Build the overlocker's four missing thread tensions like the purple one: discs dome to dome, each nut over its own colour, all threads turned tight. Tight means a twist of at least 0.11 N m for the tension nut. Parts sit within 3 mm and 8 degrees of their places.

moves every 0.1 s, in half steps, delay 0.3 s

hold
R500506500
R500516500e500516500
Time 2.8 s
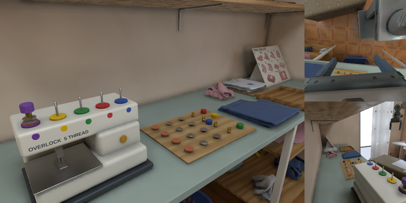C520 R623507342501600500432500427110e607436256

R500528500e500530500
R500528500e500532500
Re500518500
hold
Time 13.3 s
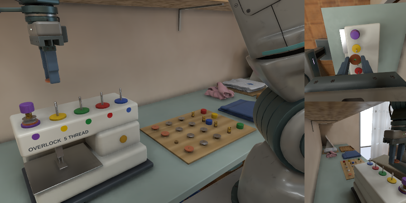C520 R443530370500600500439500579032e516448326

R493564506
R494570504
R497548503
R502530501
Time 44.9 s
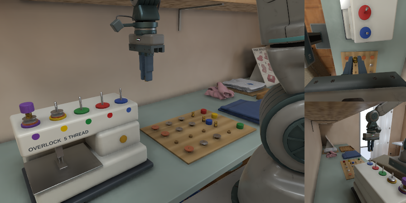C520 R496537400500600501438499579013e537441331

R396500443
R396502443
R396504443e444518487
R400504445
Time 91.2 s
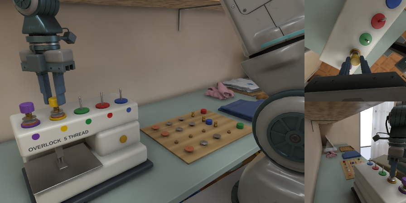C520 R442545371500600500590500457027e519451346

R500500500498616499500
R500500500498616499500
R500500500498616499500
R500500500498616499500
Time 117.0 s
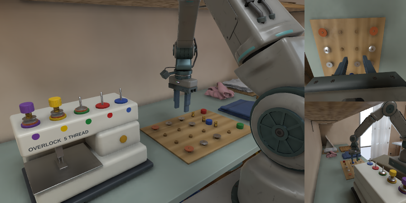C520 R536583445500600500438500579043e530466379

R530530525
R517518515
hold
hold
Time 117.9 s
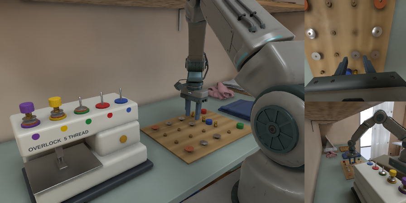C520 R546593454500600500438500579043e535475389

R500546500
R500528500
R500510500
hold
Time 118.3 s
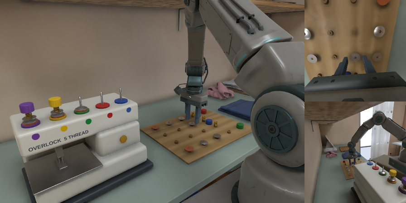C520 R546599454500600500438500579043e535478391

hold
R501500498500500500477
hold
hold
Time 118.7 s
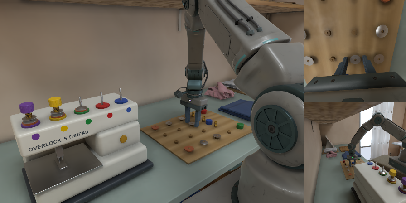C520 R546601454500600500438500579043e535480393

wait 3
R500490500
R498476499
R490456493
R479442484
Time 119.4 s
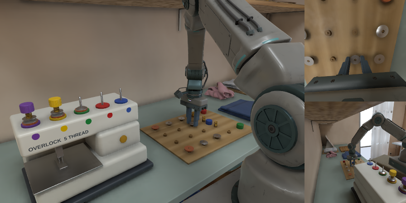C520 R546602454500600500438500579029e535480393

R462426467
R447418452
R434416443
R428420441
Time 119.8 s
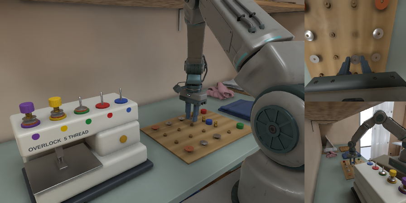C520 R544592452500600500438500579029e533472386

R426422440
R429422439
R427424438
R427426438
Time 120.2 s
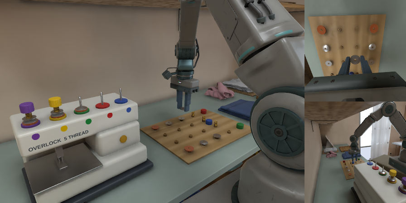C520 R532578442500600500438500579029e529462374

R426426437
R426424437
R427424438
R426426440
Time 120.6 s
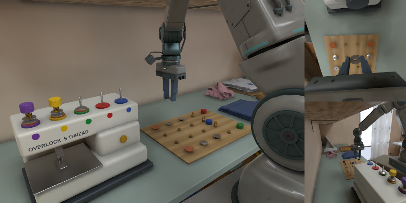C520 R516560428500600500438500579029e528451354

R425428439
R423430438
R420438435
R415450432
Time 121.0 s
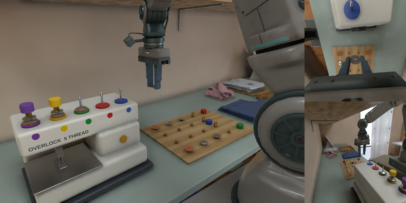C520 R501545415500600501438499579029e530445341

R407468429
R403484429498500499500
R403496429
R404502431
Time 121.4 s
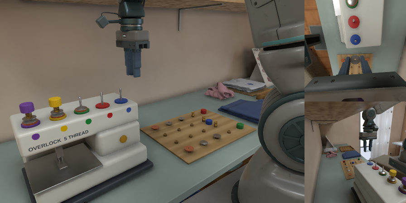C520 R484533402500600501438499579029e531443334

R413502436
R428504447
R447502462
R465502475
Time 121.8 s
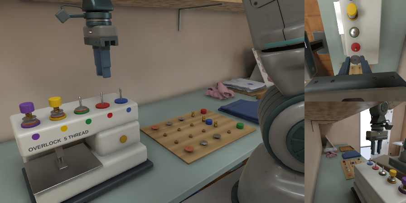C520 R467532390501600500438500579029e526444332

R484500488
R495500496
hold
hold
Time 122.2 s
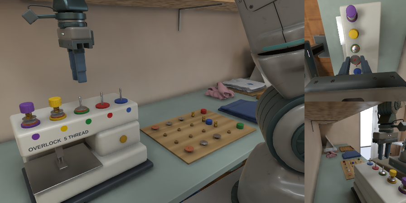C520 R454533381500600500438500579029e521446330

R500524500
R502546501
R502552501
R499540502
R500530500
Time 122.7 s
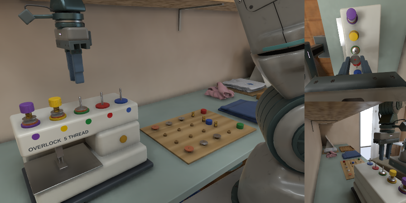C520 R454536381500600500438500579029e520447331

R500524500
R502514501
R502506501
hold
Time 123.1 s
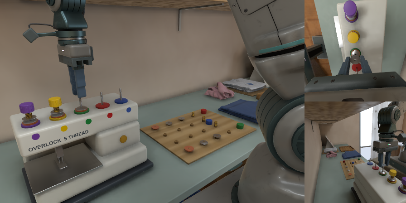C520 R454543381500600500438500579029e518448332

hold
R500518500
R500534500
R500536500
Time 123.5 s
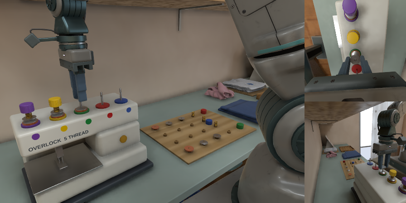C520 R454545381500600500438500579029e517448332

R500522500
R500508500
hold
hold
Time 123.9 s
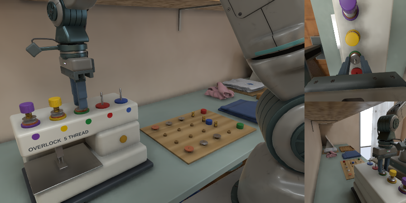C520 R454551381500600500438500579029e515449333

hold
R500500500500500500511
hold
hold
hold
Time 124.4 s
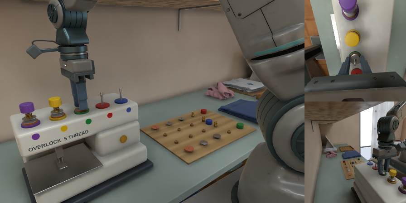C520 R454551381500600500438500579029e514449333

R502498501
R502484501
R502468501
R504444502
R514430509500500500488
R539432529
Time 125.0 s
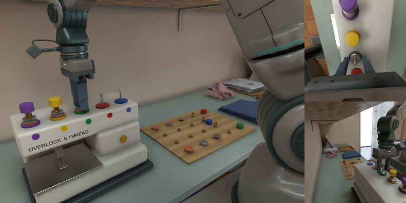C520 R454549381500600500438500579040e516449333

R570446550
R587466564
R594480568
R596494569500500500500
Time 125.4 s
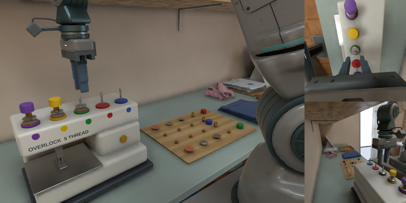C520 R458538383500600500438500579028e521446332

R595502570
R593516571
R588532571e500504524
R581546573
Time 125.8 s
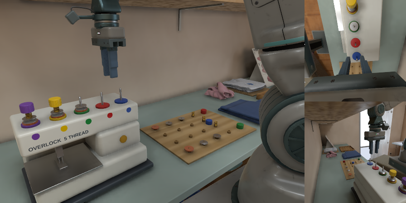C520 R476533396500600500438500579028e530443334

R574554574
R570560577
R568562577
R565562578
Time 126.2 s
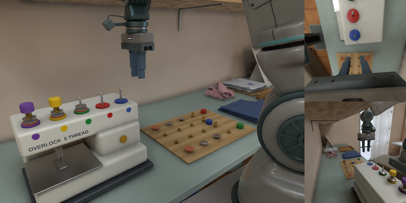C520 R496540412500600499438500579028e530445342

R565562578502500501500
R565562578
R566562577
R566562577
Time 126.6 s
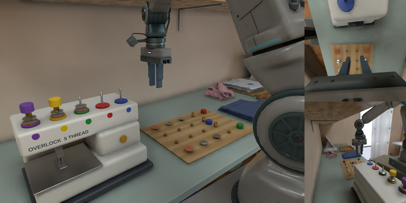C520 R509552428500600499438501579028e526452355

R566562577
R563562578
R565562578
R565562578
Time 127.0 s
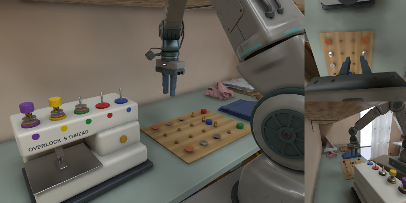C520 R523565443500600500438500579028e527461371

R566562577
R564562576
R564560576
R557554568
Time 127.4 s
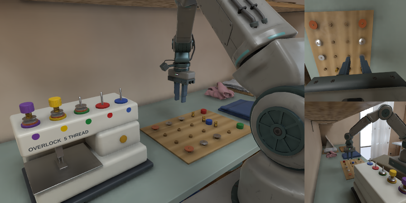C520 R534576457500600499438500579028e530470383

R548546558
R534532540
R523522526
R511510514
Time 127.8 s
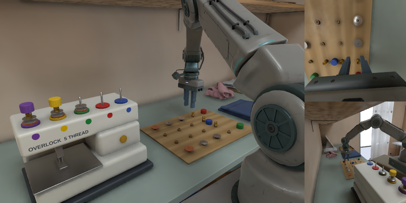C520 R547588472500600499438501579028e537486397

hold
hold
hold
hold
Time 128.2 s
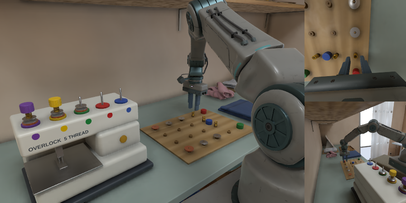C520 R552593479500600500438500579028e541493402

R500520500
R500540500
R501542498
R500526500
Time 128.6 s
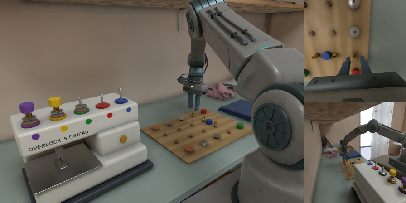C520 R552593478500600500438500579028e541493402

hold
hold
hold
R498500499500500500479
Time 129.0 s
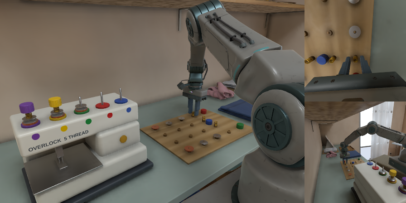C520 R552600478500600500438500579028e541497403

hold
R500500500
hold
hold
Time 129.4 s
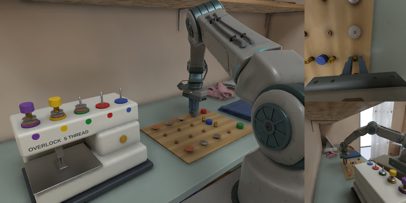C520 R552601478500600500438500579013e541497403

hold
R500490500
R499480497
R492460490
R483446479
R466432460
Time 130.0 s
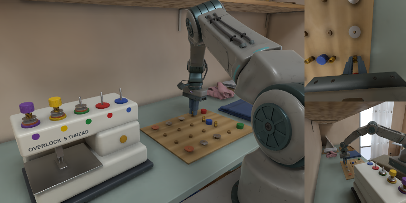C520 R552599478500600500438500579013e541496403

R452428442
R440430430
R438434425
R437438422
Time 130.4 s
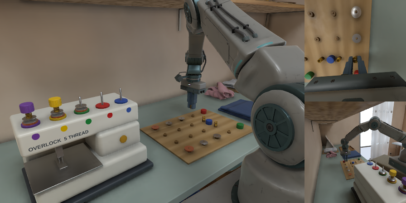C520 R548588473500600500438500579013e538488398

R437438422
R436440424
R436440424
R434440423
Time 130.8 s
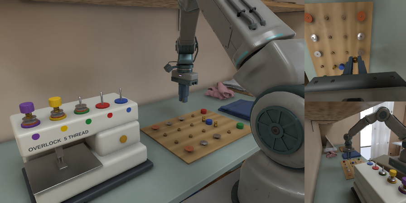C520 R533573456500600501438499579013e530468381

R435440422
R437440422
R436440424
R436440424
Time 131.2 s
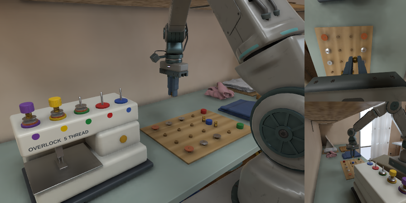C520 R522563442500600500438500579013e527459369

R434442423
R434442423
R433442425
R432444427
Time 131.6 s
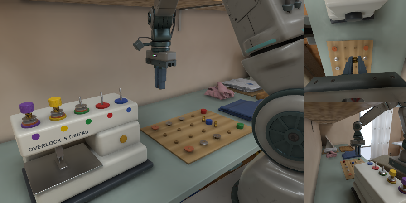C520 R507549425500600501438499579013e528449350

R428446427
R423454429
R415462430
R411476430498500499500
